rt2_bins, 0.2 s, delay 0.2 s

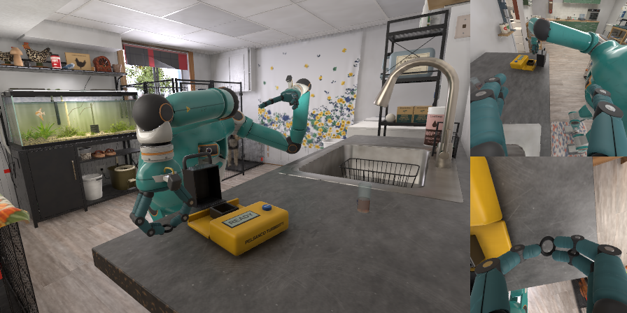R 476 -490 41, 3 -1 -100, -22 -98 0, 16, tips 0 -20 129, 12 15 130, -12 12 131. L 373 154 271, -3 -95 -32, -100 4 -2, 126, tips 0 75 145, 12 -74 147, -12 -74 147. Camera 885 -766 292, -61 76 -21, 78 62 -3

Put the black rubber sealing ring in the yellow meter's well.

0 134 164 137 127 125 130 253 128 128 128 128 128 128 128 128 128 128 128 128 128 128 128 0 128 128 128 128 128 128 128 128 128
